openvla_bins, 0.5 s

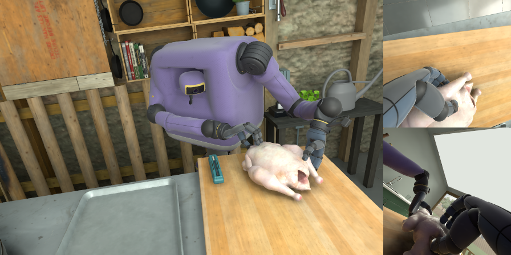R 227 53 886, 65 67 -36, 28 -65 -71, 29, tips 18 3 106, 26 47 105, 7 47 105. L 354 106 798, -77 49 -41, -28 -83 -47, 35, tips 21 -24 104, 26 -75 107, 7 -75 107. Camera 1448, -11 -91 -39

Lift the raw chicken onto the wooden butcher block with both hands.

128 129 128 129 128 128 184 128 125 128 128 147 128 128 146 128 128 129 128 128 128 128 252 127 155 130 128 110 129 128 110 128
